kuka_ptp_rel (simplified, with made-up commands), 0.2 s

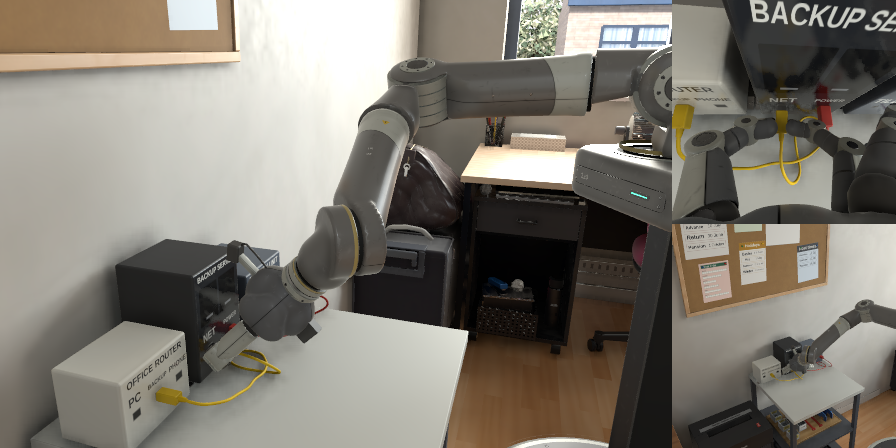R joints 34 91 68 97 72 -99 50, 749 10 47, 56 -42 -71, -56 -83 5, 9, tips 0 -20 157, 30 126 156, 0 12 160, -30 123 158. Torso joints 751. Base. Camera 740 754 468, -19 -93 -30, -98 20 1

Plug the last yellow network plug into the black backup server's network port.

PTP_REL {A1 -0.11, A2 0.09, A3 -0.05, A4 -0.48, A5 -0.17, A6 0.38, A7 -0.37}
GRIP(0.0)
